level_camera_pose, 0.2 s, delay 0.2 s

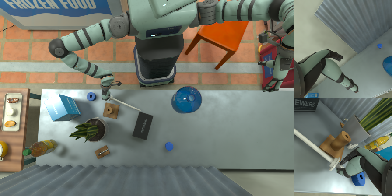R -277 1174 151, 0 100 -1, -41 0 -91, 3, tips 13 29 104, 13 52 105, 5 37 56. L 416 618 153, 0 100 0, -14 0 99, 81, tips 13 10 103, 18 -89 104, 3 -90 105. Base. Camera 1941, -1 99 12, 100 1 0
R431794288500600499459500409003t500500500i500500500m500500500 L604655288500600500486500599081t500500500i500500500m500500500 B500500500

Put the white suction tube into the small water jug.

R434780286500600500459500409000t500504499i501496499 L604654288500600500486500599081
